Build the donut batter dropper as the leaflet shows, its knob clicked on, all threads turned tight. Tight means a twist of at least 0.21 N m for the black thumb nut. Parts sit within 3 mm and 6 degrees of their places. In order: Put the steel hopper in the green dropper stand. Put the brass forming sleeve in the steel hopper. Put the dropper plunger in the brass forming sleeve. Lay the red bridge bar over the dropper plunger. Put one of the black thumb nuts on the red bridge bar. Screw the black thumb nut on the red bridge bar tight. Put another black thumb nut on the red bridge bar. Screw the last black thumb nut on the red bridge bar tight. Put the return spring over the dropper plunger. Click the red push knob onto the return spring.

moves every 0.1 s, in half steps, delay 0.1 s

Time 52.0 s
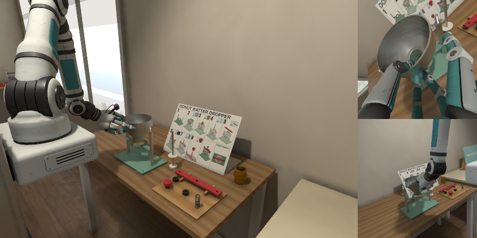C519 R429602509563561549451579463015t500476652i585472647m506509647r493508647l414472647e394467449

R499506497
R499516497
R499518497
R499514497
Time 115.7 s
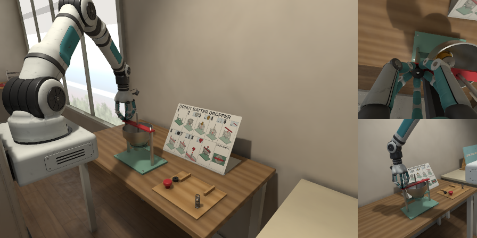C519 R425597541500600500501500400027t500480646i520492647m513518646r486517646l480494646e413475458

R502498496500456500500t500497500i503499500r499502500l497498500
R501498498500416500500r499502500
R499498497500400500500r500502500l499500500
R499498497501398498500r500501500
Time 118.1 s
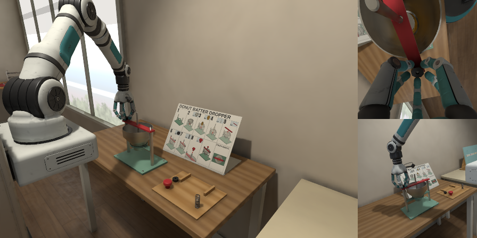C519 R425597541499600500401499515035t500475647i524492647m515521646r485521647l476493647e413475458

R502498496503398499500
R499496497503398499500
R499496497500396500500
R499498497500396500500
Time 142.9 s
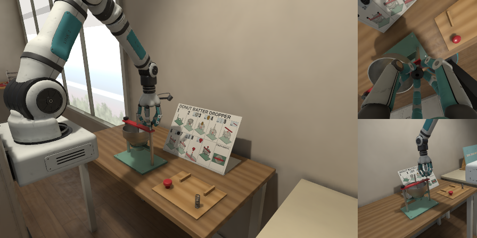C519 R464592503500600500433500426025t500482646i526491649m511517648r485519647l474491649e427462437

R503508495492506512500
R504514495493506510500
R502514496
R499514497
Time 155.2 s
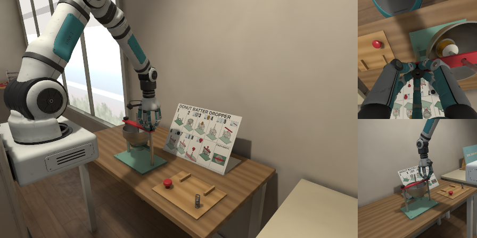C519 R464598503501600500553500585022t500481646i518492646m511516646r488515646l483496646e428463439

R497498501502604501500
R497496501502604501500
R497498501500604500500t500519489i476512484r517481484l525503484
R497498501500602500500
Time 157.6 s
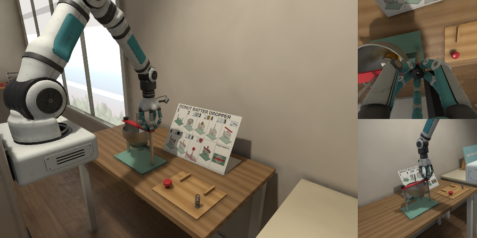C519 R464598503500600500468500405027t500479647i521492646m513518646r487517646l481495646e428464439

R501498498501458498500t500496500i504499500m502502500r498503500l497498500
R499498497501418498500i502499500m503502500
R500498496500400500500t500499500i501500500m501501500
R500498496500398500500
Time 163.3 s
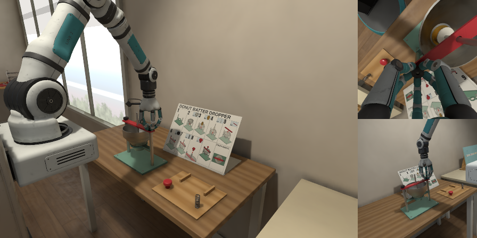C519 R464598503500600499591500541022t500481647i519494646m511516646r489515646l483494646e428463439

R497498501502604501500
R497498501503604499500
R497498501501604498500
R499498502500602500500
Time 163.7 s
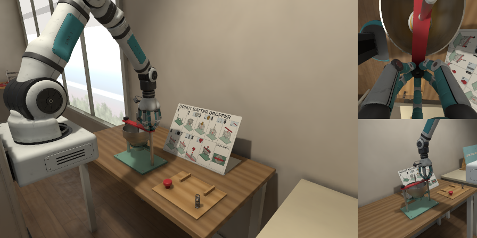C519 R464598503500600500597500474022t500481646i519494646m512516647r490515646l483495646e428463439

R499498502502602501500m490474483
R499498502502604501500
R499498502500604500500
R501498503500604500500
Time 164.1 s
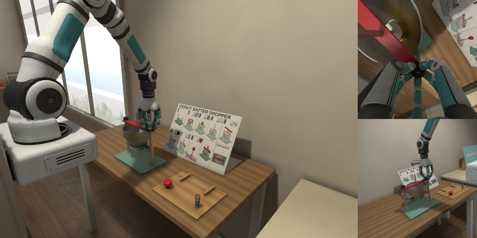C519 R464598503500600500550500414023t500481646i519493646m512516647r490515646l483495646e428463439

R502498501501604498500
R502498501501604498500
R502498501502596501500i474509483r511479485l524508484
R503498499502560501500
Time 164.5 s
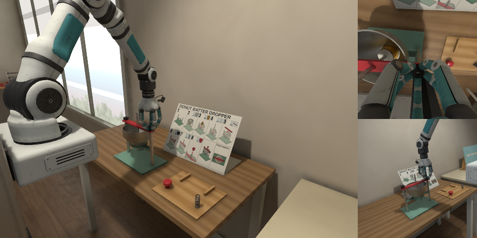C519 R463598503500600500471500404023t500481646i519493646m512516647r490515646l484495646e428464439

hold
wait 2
R501498498500500500500t500510495i486505493m494487493r506489493l513504493
Rt500501500i499500500m500499500r500499500l501500500
Rt500499500i501500500m501500500r500501500l499500500
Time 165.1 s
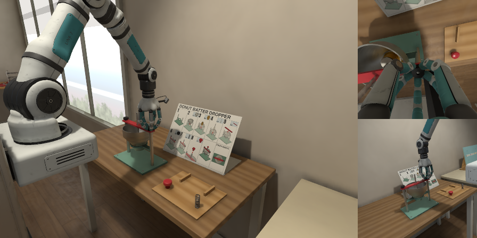C519 R463597503500600500467500406026t500479647i521493647m513518647r489517646l482494647e428463439

hold
Rt500499499i500500499m500500499r500500499l500500499
R501498498502492501500i500500499m501500499r499500499l499500499
R501498498500456500500t500496499i504499499m503503499r497503499l496499499
R501498498500416500500t500496500i504498500m503503500
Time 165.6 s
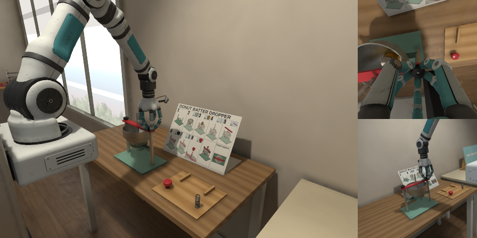C519 R464598503500600500481500402029t500478646i522493646m514519647r488518646l480494646e428464439

R501498498500398500500t500497500i503499500m503502500l497499500
R502498496500396500500i500500501m500501501r499501501l498499501
R500498496500394500500m499500500l498499501
R499498497502394501500r499500501
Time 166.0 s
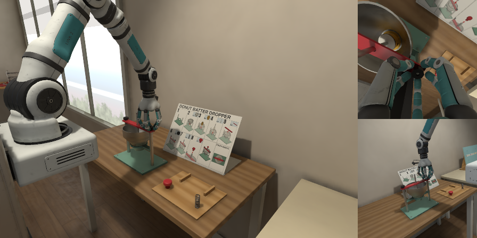C519 R464598503500600500564500423035t500475646i524492647m516521647r486521646l477493646e428464439

R499496497502394501500
R500496496500394500500
R500498496500394500500
R501500498500396500500
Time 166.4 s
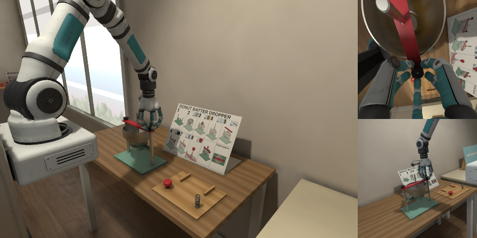C519 R464597503500600500600500492035t500475646i524492647m515521647r485520646l476492646e428463439

R501498498500396500500
R499498497500394500500
R499498497500394500500
R501498498500394500500
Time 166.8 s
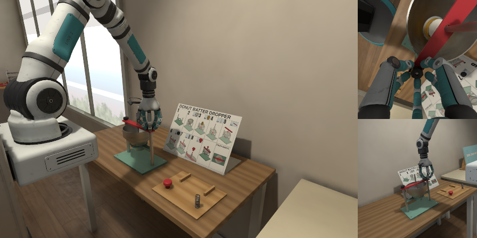C519 R464597503500600500581500558035t500475646i524492647m515521647r485520646l476492646e428463439

R501498498500394500500
R500498496500394500500
R500498496500396500500
R501496498500396500500
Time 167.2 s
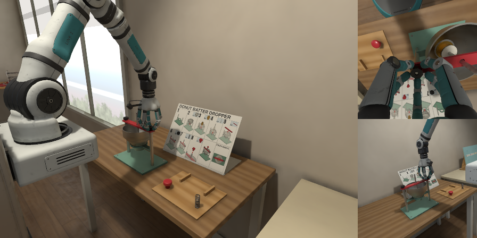C519 R464597503500600500506500600035t500475646i524492647m515521647r485520646l476492646e428463439

R501496498500394500500
R499498497500402500500
R499498497500438500500
hold
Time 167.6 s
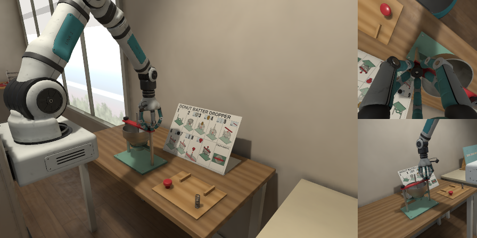C519 R464597503500600500451500587035t500475646i524492647m515521647r485520646l476492646e428463439

hold
hold
Rt500503500i496502499m498497500r502498500l503501500
Rt500504500i495502499m497496500r502496500l504501500
Rt500504500i495502500m497496500r502496500l504501500
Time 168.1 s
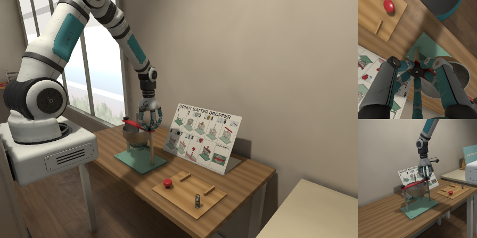C519 R464597503500600500450500587031t500476646i521493646m514519647r487519646l478493646e428463439

R500498496502506501500t500499500i496501500m497496500r503496500l504501500
R499498497502542501500i501500500m497496500r503496500l500499500
R499500497500582500500m498497500r503496500
R501500498500598500500t500507497i490504495m495493495r505493495l510503495
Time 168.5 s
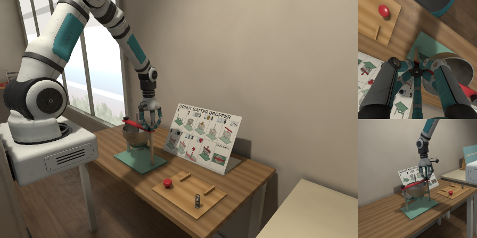C519 R464597503500600500480500598026t500476647i521493647m511515647r489516647l478493647e428463439

R502500496500602500500t500519490i474509484m486480484r513480484l526508484
R501498494500602500500t500528483i463512471m479471471r520470471l537512471
R500498496500602500500t500529481i461513467m478470468r521467468l539512467
R500496496500602500500t500527482i462512468m478470469l539510468
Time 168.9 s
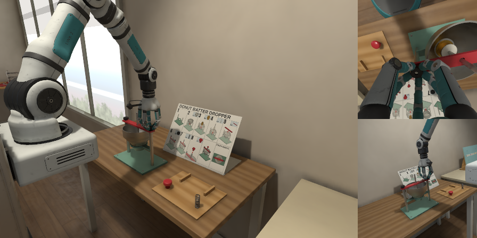C519 R464598504500600500561500579020t500480645i518496645m510513645r493516645l480496646e428464439

R498496495500602500500m477471470r518467470l539508469
R498496495500602500500
R497496496502602501500r517466469l539508468
R497496496502602501500
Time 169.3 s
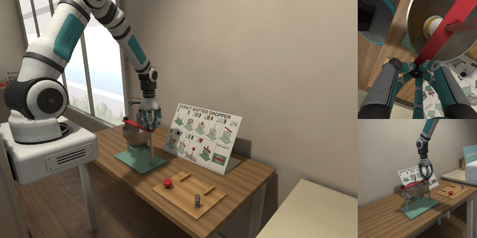C519 R464598503500600500597500523020t500480645i518496645m510513645r493516645l480496646e428464439

R497496496500602500500
R495496496500602500500
R495496497500604500500
R495496497500604500500
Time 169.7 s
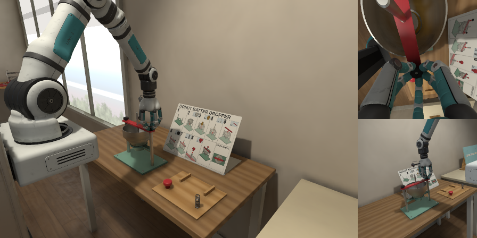C519 R464598503500600500586500449020t500480645i518496645m510513645r493516645l481496646e428464439

R495496497500602500500m477472470r516466470l540507468
R496496500502602501500
R496496500502596501500
R496496500500560500500t500527482m475473470r514465470l540505468
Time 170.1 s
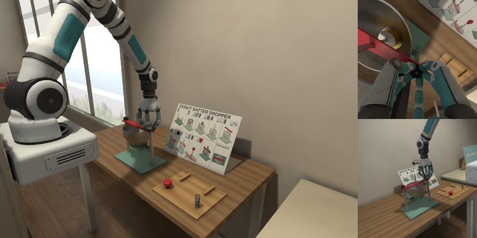C519 R464598503500600500528500404020t500480645i517494645m512511645r496517645l481498645e428463439

R496496503500522500500
Rt500527481i463516468m472476471r510463471l540500468
Ri464516468m471476471r509463471l541499468
R496496503500506500500
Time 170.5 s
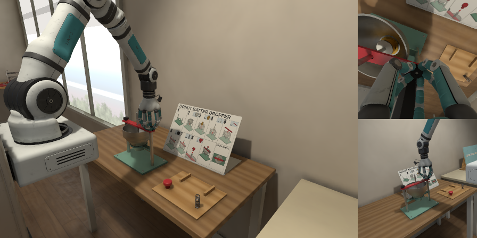C519 R464598503500600500519500402020t500480645i517493645m513511645r497517644l481499645e428464439

R496496503500534500500t501527481i464517468m471477471r508462471l541498468
R496496503500558500500
R496496503500544500500t501527481m470477471l541496468
R496496503500518500500
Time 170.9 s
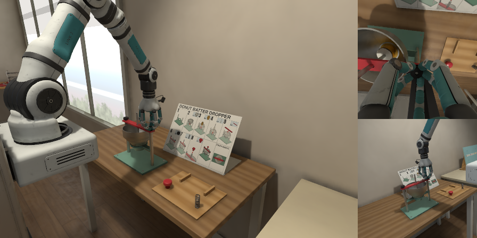C519 R464598503500600499491499400020t500480645i517493645m513511645r497517644l481499645e428464439

Rt501527482i465518468m469478471r507461471l541495468
hold
Rt501521487i471512478m476480478r507468477l535498475
R496496503502504501500t500508496i489506494m491493495r503489495l513500494
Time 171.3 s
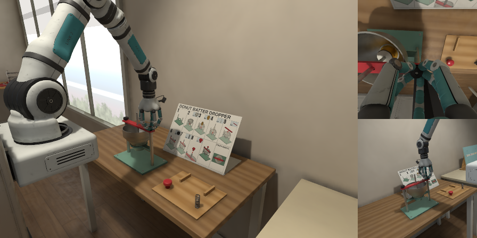C519 R464598503500600499490499400021t500480645i518493646m513511645r497517645l481499645e428464440

Rt500499500i499500500m500499500r501500500l500501500
Ri499500500m500501500r499500500l499500500
Rt500499500i499500499r499499499
Rt500499500i500500499r498499499l500498500
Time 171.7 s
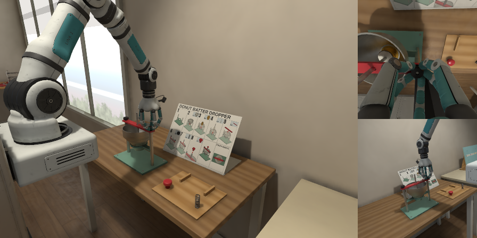C519 R464598503500600500488500401026t500478645i520492646m516513646r497521645l479500646e428463439

Rt500497500i501500499m500501499r497500499l498497500
Rt500497500i502499499m500502499r496500499l497497500
Rt500499499i502499499
Rt500501500m499501499l499500500
Rt500496500i505498500m501507499r493503500l495497500
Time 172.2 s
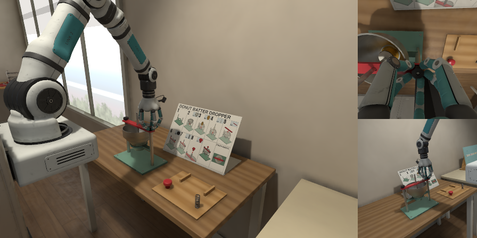C519 R464598503500600500488500401030t500476645i522492645m517515645r493522645l477497646e428464439

R502492496t500491501i509498501m503513500r488508501l492495501
R502468496t500490501i510498501m504515500r488507502l491493501
R501446494501500498500m503508501
R508446479501498498500t500497501m502503501r496501501
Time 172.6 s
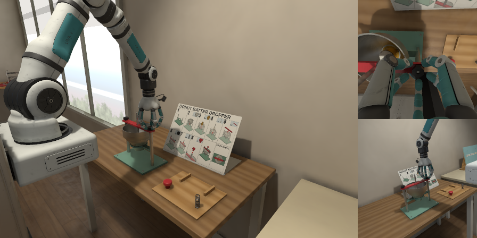C519 R464593503500600500489500401051t500467646i531490646m520528645r482528646l469492646e426461436

R521460461500494496500
R539486432500476491500
R551510412499456484500m500499501l500499500
R555530400496438476500
